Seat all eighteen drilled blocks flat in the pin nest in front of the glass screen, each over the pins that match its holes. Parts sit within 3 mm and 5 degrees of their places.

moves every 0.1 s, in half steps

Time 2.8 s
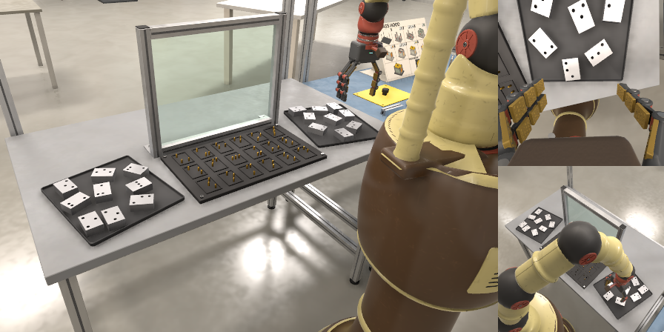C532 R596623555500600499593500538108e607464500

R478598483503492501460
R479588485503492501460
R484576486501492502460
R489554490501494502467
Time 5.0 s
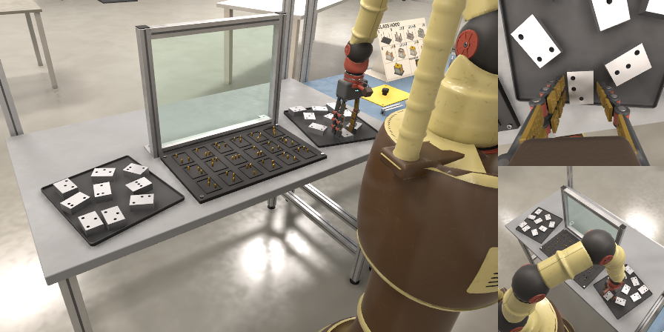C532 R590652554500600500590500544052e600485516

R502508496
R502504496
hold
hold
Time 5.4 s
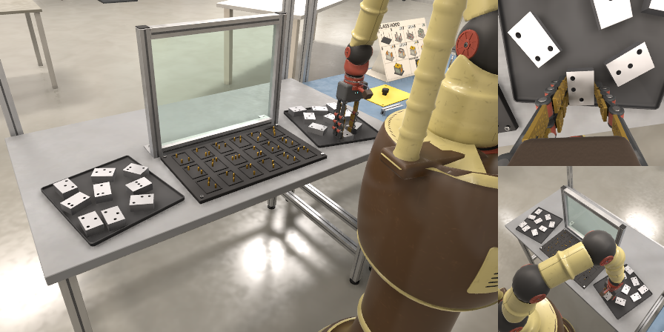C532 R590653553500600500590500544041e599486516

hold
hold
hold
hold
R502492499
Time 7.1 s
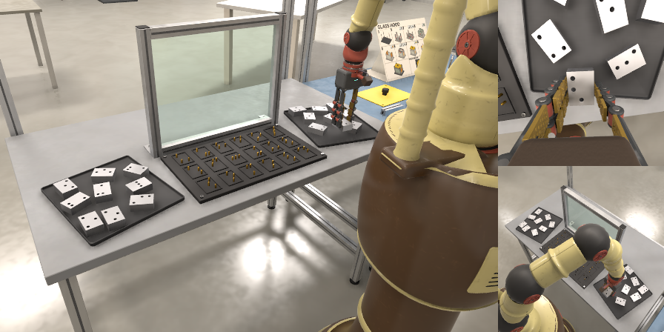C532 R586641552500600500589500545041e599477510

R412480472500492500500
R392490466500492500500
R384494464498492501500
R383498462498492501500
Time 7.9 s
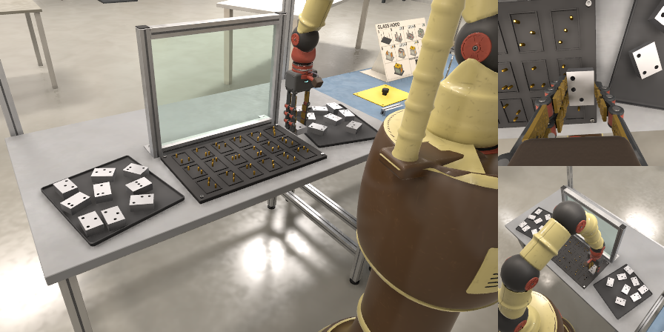C532 R543640539501600499584500555041e573478500

R464510487498498501500
R485506495
hold
hold
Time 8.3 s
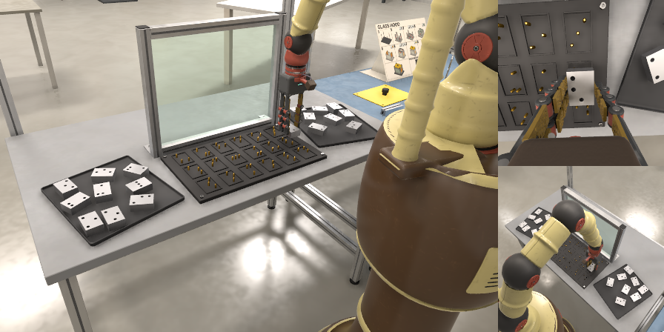C532 R540642538501600498583500555041e569480499

R503496498
hold
hold
R500504500501498502500
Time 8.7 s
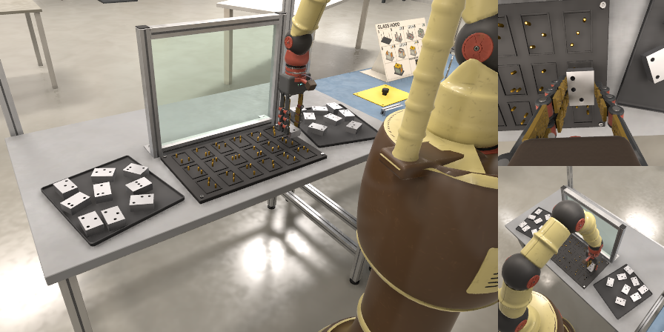C532 R540642538501600498583500555041e569480499

R499512498
R501520497
R502520499
R502520499
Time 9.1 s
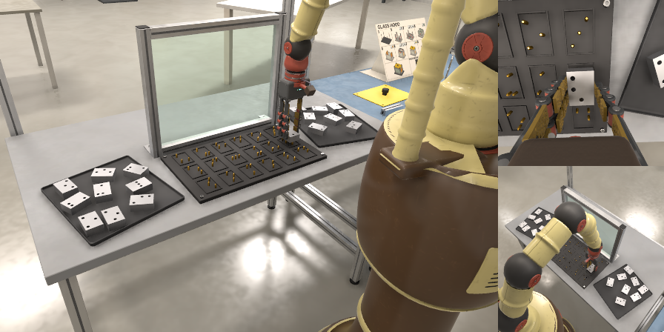C532 R540647538500600499583500556041e568483501

R502518499
R502516499
R502514499
R502506499
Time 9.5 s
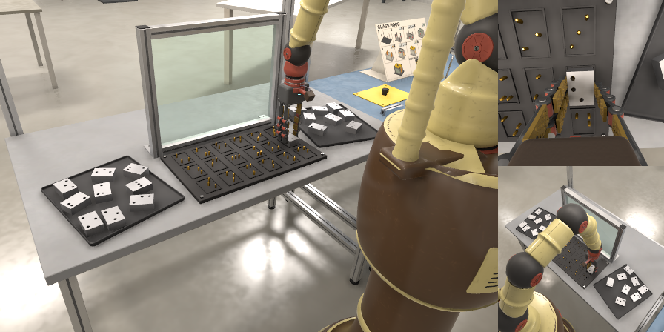C532 R540651538501600499583500556041e567487502

hold
hold
R503498498500500500515
R503498498500500500511
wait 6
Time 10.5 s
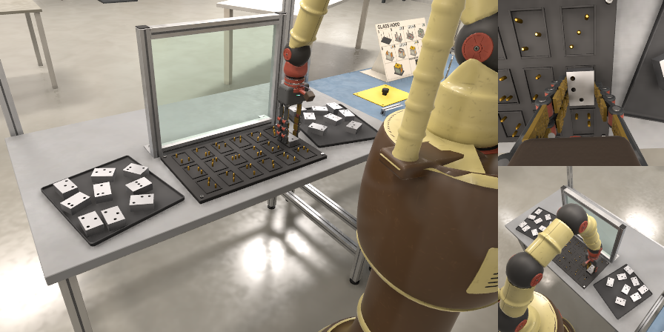C532 R540651538501600499583500556041e567487503

hold
hold
hold
hold
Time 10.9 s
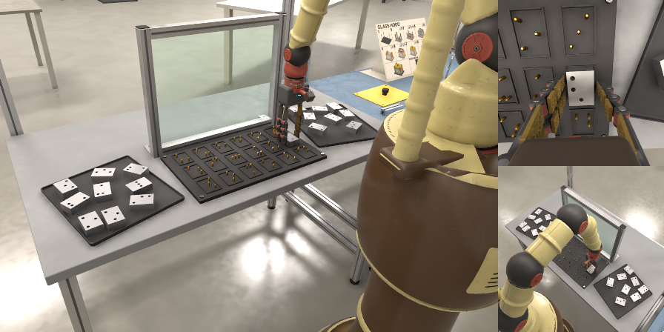C532 R540651538501600499583500556052e567487503

R502486499
R502466499
R509452515500506500500
R525450544500518500500
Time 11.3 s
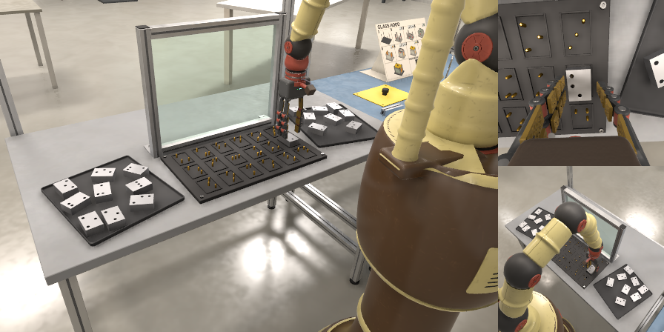C532 R541645540501600499584500554052e568483501

R540462572500528500500
R548478590501534502500
R554492599501536502500
R554496599502538499500
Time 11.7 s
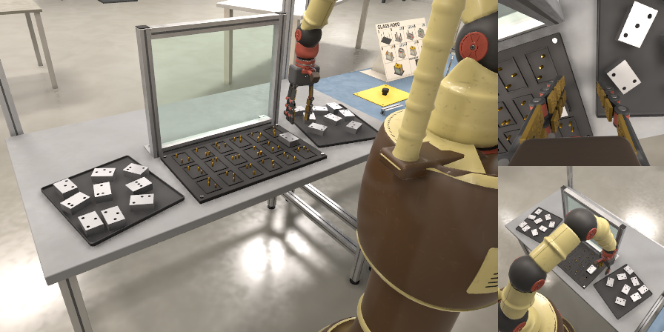C532 R550641559499600499595501532052e577483508

R554496599502538499500
R554496599502536499500
R552500592502534499500
R546504582503530498500
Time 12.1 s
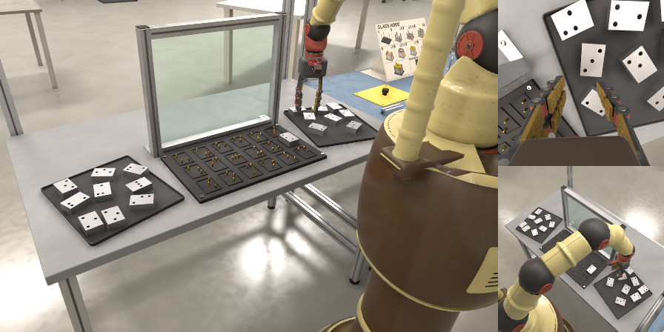C532 R560642579500600499600500507052e584489517

R535512561503522498500
R520516537503512501500
R510514517503506501500
hold
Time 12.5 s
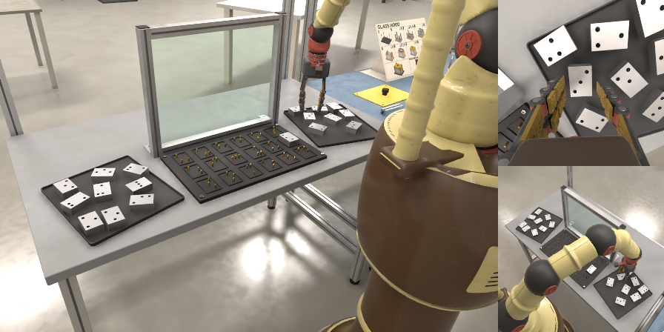C532 R564645586500600500600500498052e587495522

hold
R501496497
R502498499
R502504499
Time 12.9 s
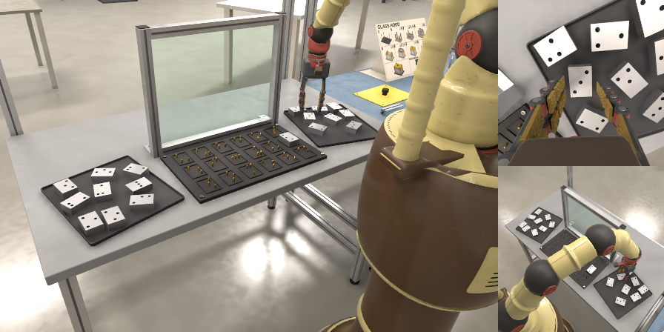C532 R564645586500600500600500498052e587495522

R502512499500498500500
R502520499
R502524499500498500500
R502522499500500500479
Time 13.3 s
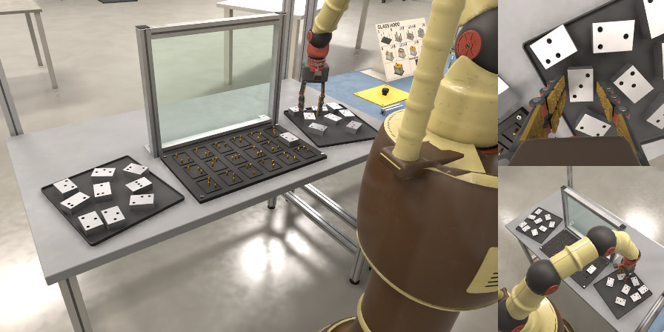C532 R564650586500600500600500500052e586498523

R502516499
R502510499
R503506498
R503502498
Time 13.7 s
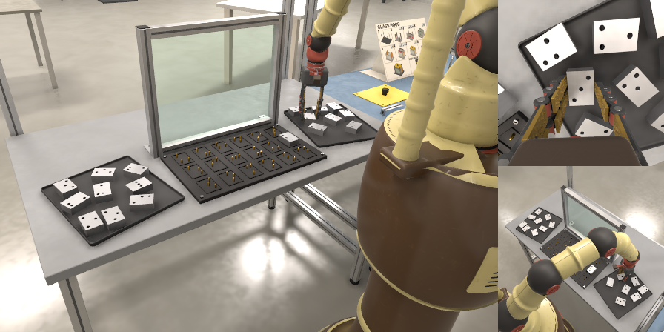C532 R564653586500600500600500499042e586501524

hold
hold
hold
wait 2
R502494499
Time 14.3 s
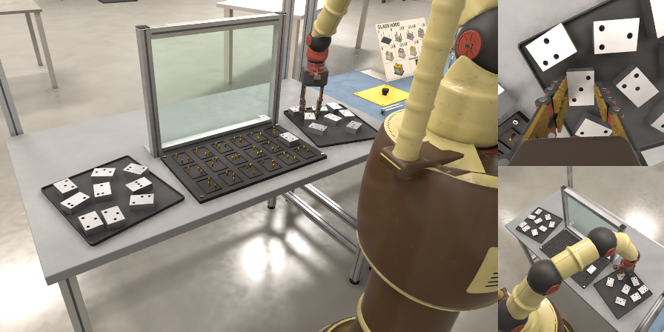C532 R564653586500600500600500499041e586501524

R502490499
R502480499
R503468498
R503460498
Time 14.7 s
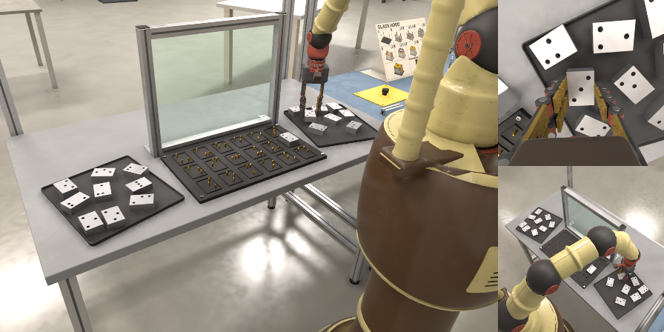C532 R564650586500600500600500499041e586499523

R503458498
R502468499
R502482499
hold
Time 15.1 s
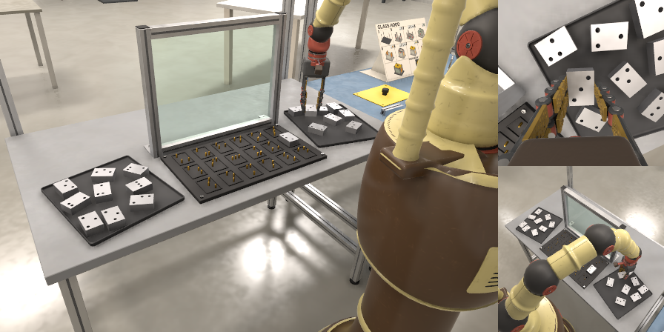C532 R564644586500600500600500499041e587495522

hold
R496484486500492500500
R486472469500484500500
R468472444500474500500
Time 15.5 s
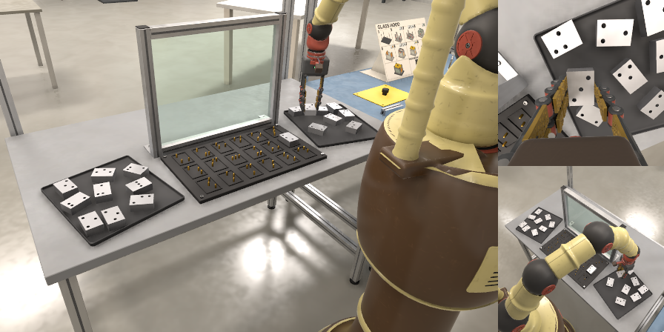C532 R562641582500600500600500507041e586492520

R457482426500468500500
R439490416500464500500
R428494417498460501500
R414496426498458501500
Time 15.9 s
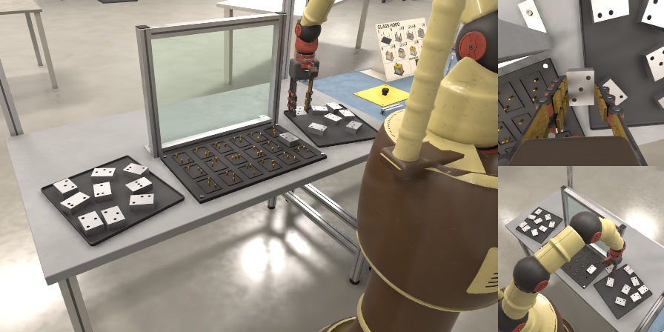C532 R548640566500600501594499533041e579486511

R411498435498460501500
R413500450498464501500
R424502465498470501500
R447506479499480503500
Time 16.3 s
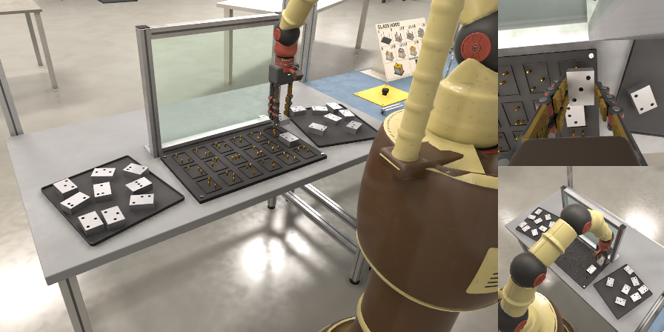C532 R533641557501600500585499553041e568487506

R468508487499490503500
R487504494
hold
hold
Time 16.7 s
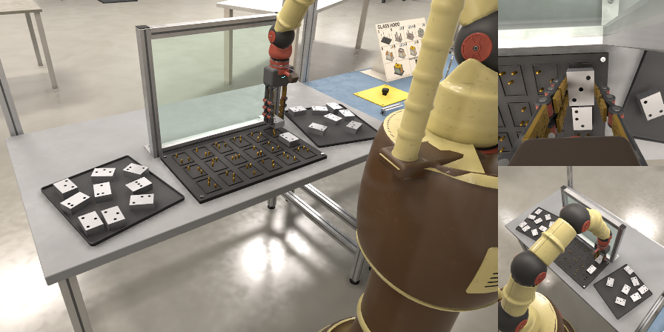C532 R528642556500600500583500556041e566488505

hold
hold
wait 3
R505502497503500501500
R505510497
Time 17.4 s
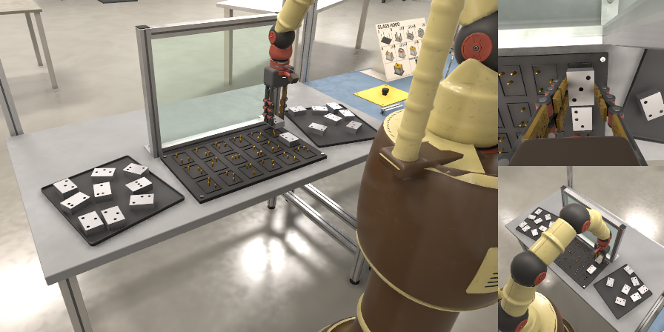C532 R528643555500600501583500556041e566488505

R505518497
R503520501
R503520501501502502500
R502518499
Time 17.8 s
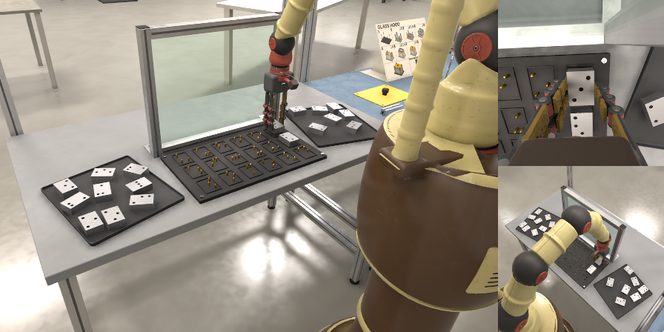C532 R528648556499600501583500556041e565492506

R503516498
R503514498
R502506499
hold
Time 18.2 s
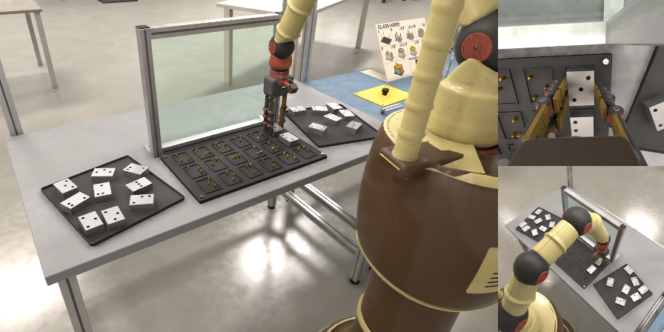C532 R528651556499600501583500556041e564494507

hold
R503500498500500500515
R503500498500500500511
hold
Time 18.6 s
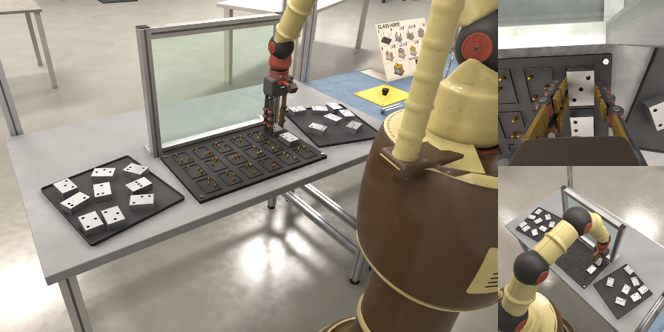C532 R528651556500600501583500556041e564494508

R503500498
hold
hold
hold
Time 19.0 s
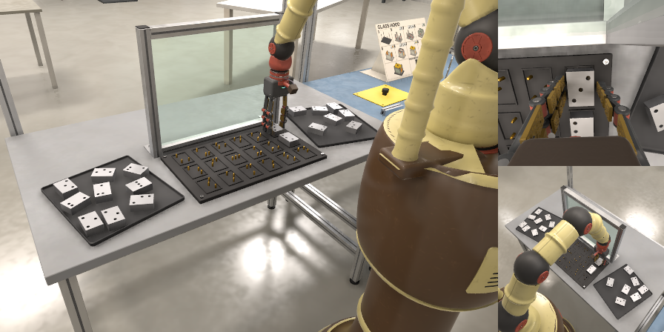C532 R528651556499600501583500556052e564495508

hold
R502486499
R502466499
R518452503500494500500
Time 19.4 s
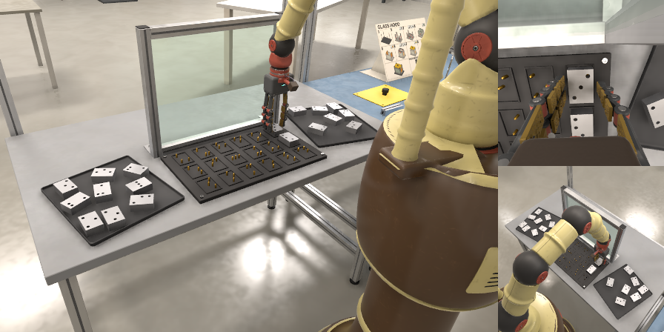C532 R528647556499600501583500556052e564493507

R549448507500484500500
R581460513498474501500
R600476518498470501500
R610492519499468498500
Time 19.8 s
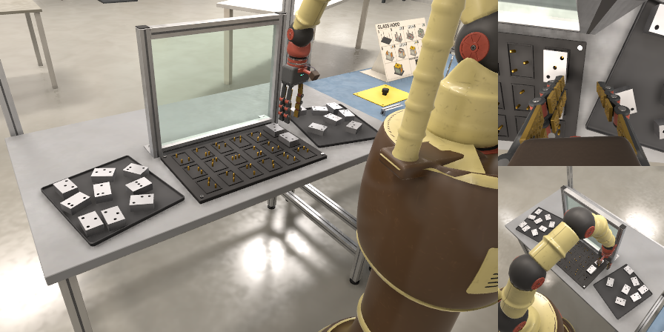C532 R542641558498600501573501568052e574485507

R613498520499466498500
R603500519499468498500
R592506516501472497500
R570512511501480497500
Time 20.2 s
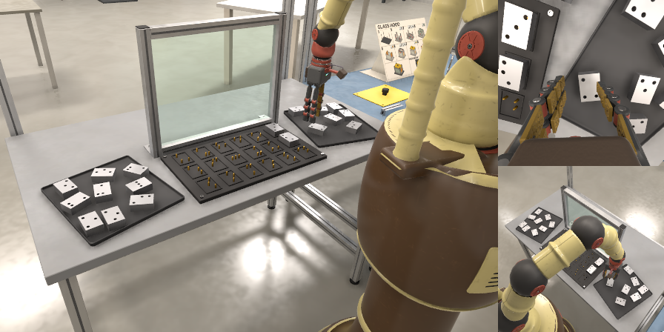C532 R565642563499600500555500584052e586484511

R545518505501488497500
R523516502
hold
hold
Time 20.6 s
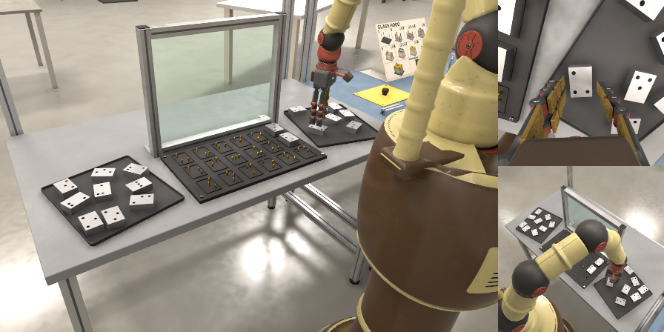C532 R569645564500600500552500585052e588486513

hold
hold
R503508498500498500500
R503518501
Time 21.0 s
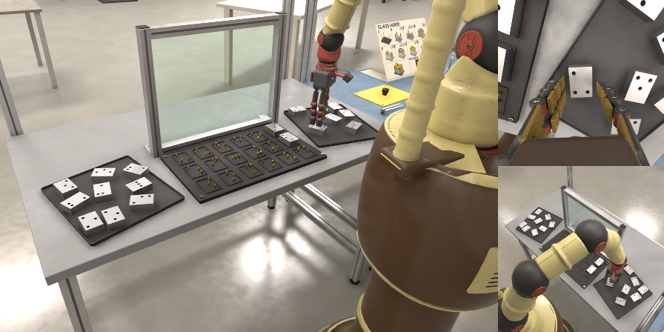C532 R569646563500600500552500586052e588486514

R502526499
R502524499501500502479
R502520496
R503514498
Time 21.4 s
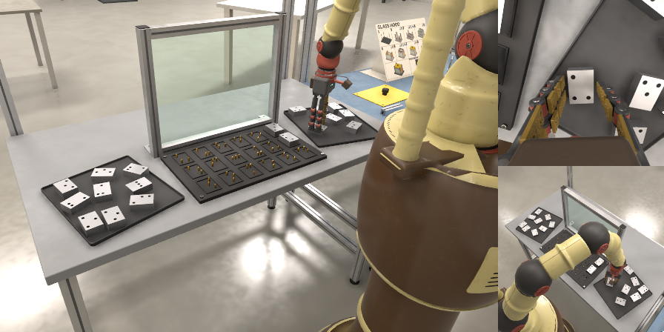C532 R569652563500600500551500586052e587490516

R502508499500500500500
R502504499
hold
hold
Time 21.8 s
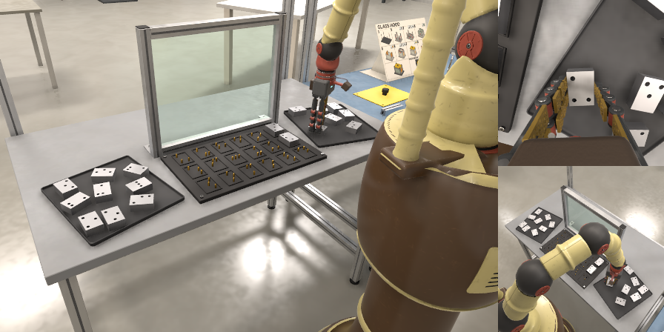C532 R569653564500600500551500586041e587492517

hold
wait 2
R502496499
R502492499
R503486501
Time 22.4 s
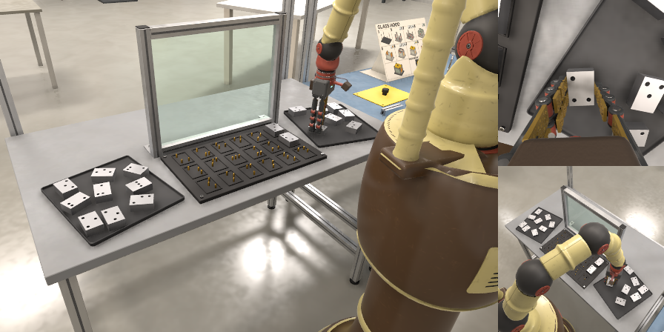C532 R569653563500600500551500586041e587491516

R503474501
R502464499
R502458499
R502462496
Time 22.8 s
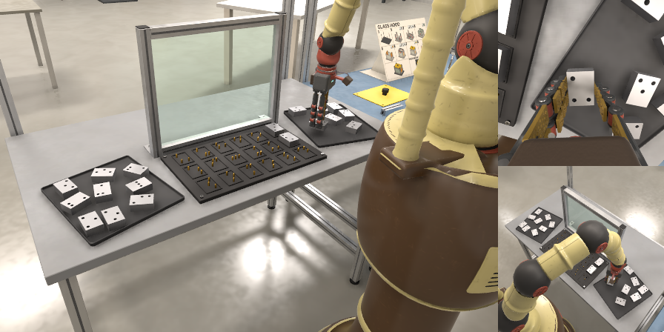C532 R569647564500600500551500586041e588487514

R503474498
hold
hold
hold
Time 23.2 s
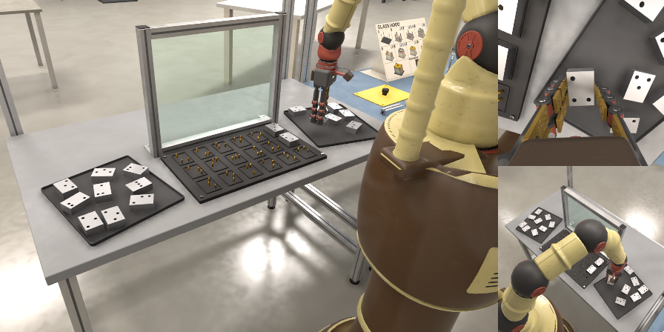C532 R569645564500600500551500586041e588485513

R488482491500502500500
R471470483500504500500
R442468470500508500500
R421480455500510500500
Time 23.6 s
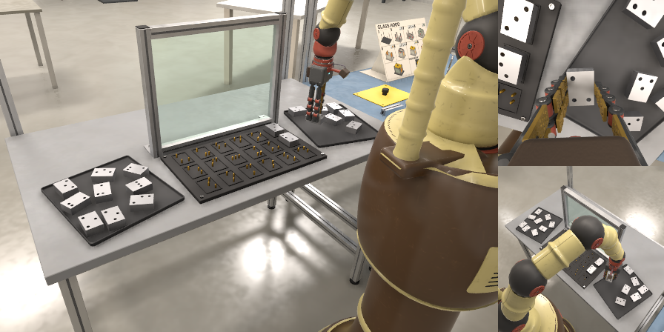C532 R563641561500600500554500584041e585482510

R402490448500510500500
R393496444500512500500
R390498443499512503500
R392496442499512503500
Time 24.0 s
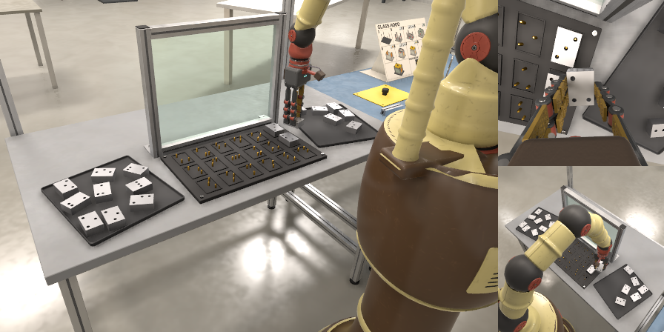C532 R541640550501600501561499579041e572482502

R393494444499512503500
R392494442499512503500
R390496443499512503500
R390498443499514503500
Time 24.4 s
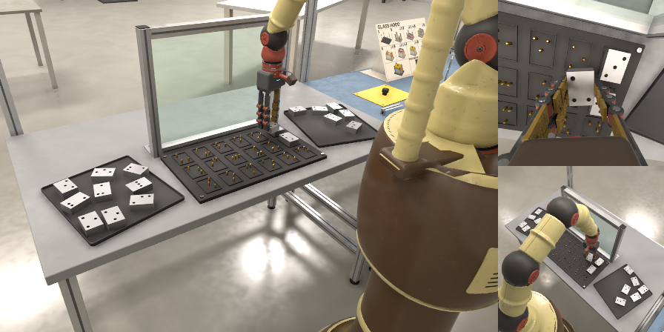C532 R522640539501600500566499575041e560484495

R388496444499514503500
R392496442499512503500
R393496444499512503500
R393496444499512503500
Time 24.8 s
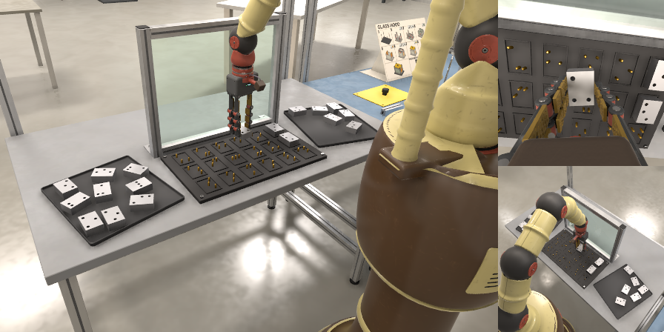C532 R496640526500600500574499567041e548488487

R388494444499512503500
R390496443500512500500
R390496443501512502500
R393496444499512503500
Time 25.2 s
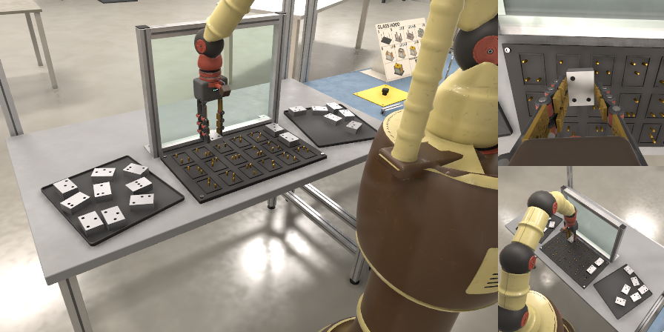C532 R473640515501600501579499561041e536494479

R405496448499510503500
R420498458499508503500
R444504471
R468508482499502503500
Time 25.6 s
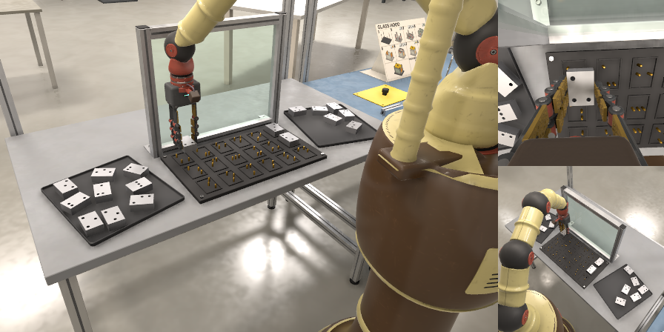C532 R455641506500600500583499556041e528502473

R489506493
hold
R502494499
hold
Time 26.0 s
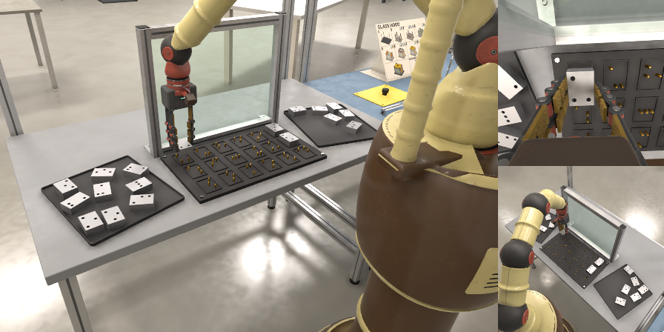C532 R454642505500600500583500556041e527503473

hold
hold
R502502499
R500510500499500498500
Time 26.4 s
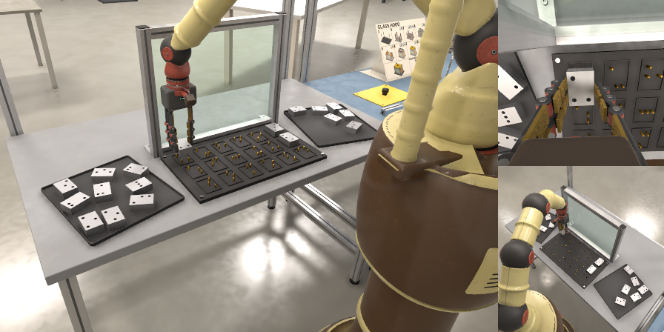C532 R453643505500600500583500556041e527504473

R502518499
R502520499
R503520498
R503516498
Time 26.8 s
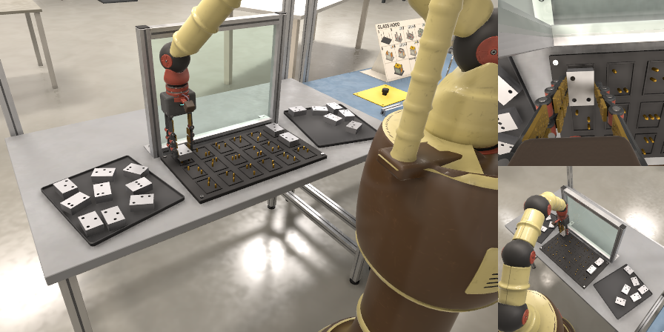C532 R453648505501600499583500556041e526508474

R503514498
R503514498
R503508498
hold
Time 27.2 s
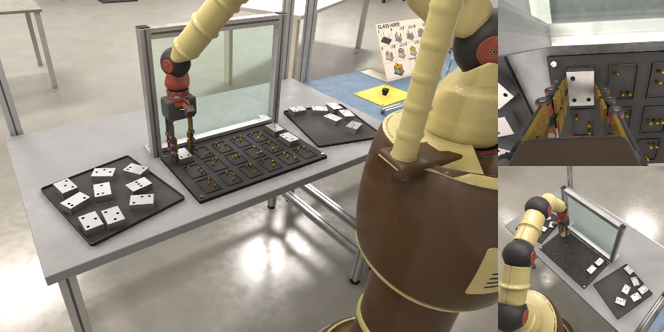C532 R453651505500600500583500556041e525510474

hold
R503496498500500500514
R503496498500500500511
hold
hold
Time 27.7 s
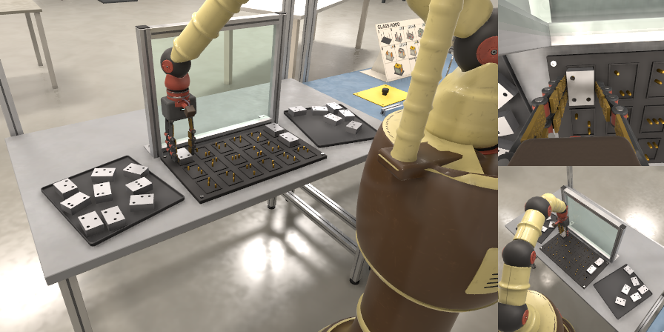C532 R453651505500600499583500556051e525510474

hold
hold
R503484501
R504462500
R522446510
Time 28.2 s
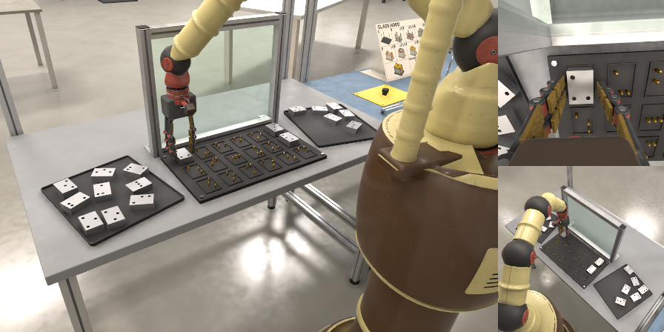C532 R453648505500600499583500556052e526508474

R557448524
R591464540500498500500
R611482551500496500500
R618494554499486498500
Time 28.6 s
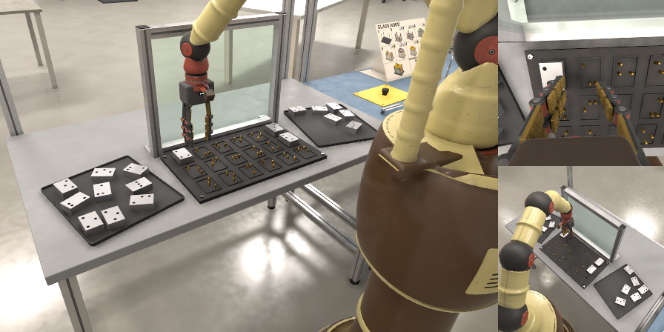C532 R466641511500600500582500557052e534496478

R618496554499472498500
R615496556499462498500
R616496558502458499500
R616496558502458499500
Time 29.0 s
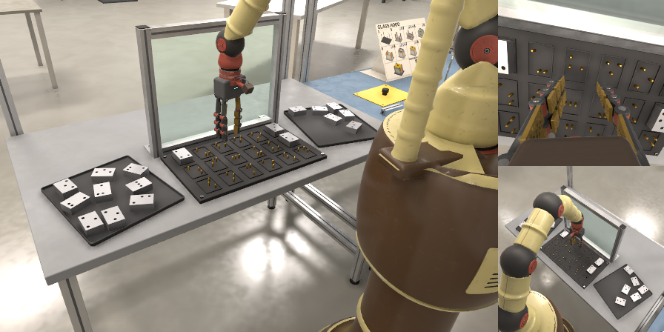C532 R492641525500600499567501575052e546490486

R615496561502458499500
R614496563501458497500
R613496565501458497500
R610496568502458499500
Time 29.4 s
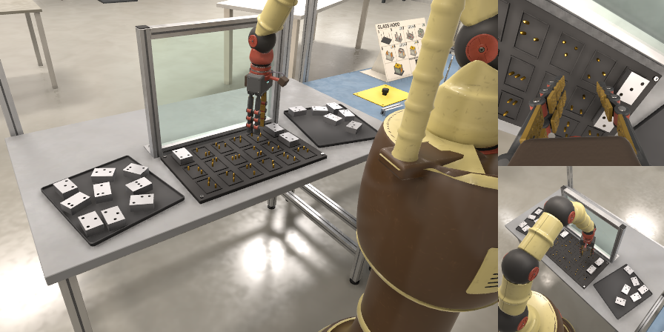C532 R515641538500600499542501591052e558486495

R609498569502460499500
R606496573502460499500
R602494578502458499500
R599494585502458499500
